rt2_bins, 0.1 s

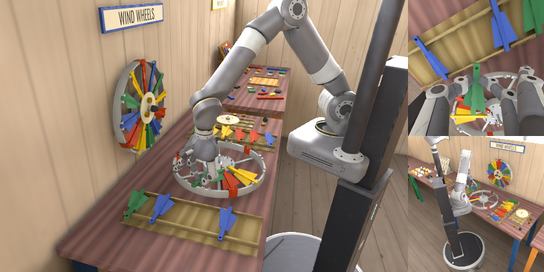R 294 477 928, 5 1 -100, 100 0 5, 7, tips 0 -17 175, 30 102 174, 0 14 178, -30 95 176. Base. Camera -291 1059 1520, 63 -63 -46, -70 -71 2

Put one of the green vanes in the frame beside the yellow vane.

0 131 109 128 127 129 108 255 128 128 128 128 128 128 128 128 128 128 128 128 128 128 128
